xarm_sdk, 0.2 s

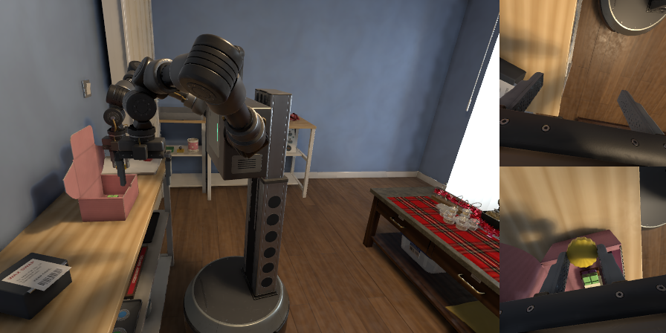R 504 -122 133, 0 -1 -100, -98 20 0, 42. L 390 323 243, 0 0 -100, -98 18 0, 110. Base. Camera 353 1072 569, -31 -88 -36, -95 32 5
right.set_servo_cartesian([504.3, -121.5, 132.8, 179.8, -0.6, -101.8])
right.set_gripper_position(321)
left.set_servo_cartesian([390.0, 322.9, 243.0, -179.9, 0.2, -100.1])
left.set_gripper_position(850)
base.move(0.0, 0.0, 0.0)

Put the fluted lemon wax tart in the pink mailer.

right.set_servo_cartesian([523.4, -65.8, 123.7, 179.8, 0.0, -100.4])
right.set_gripper_position(246)
left.set_servo_cartesian([390.1, 322.8, 242.9, -179.9, 0.1, -100.1])
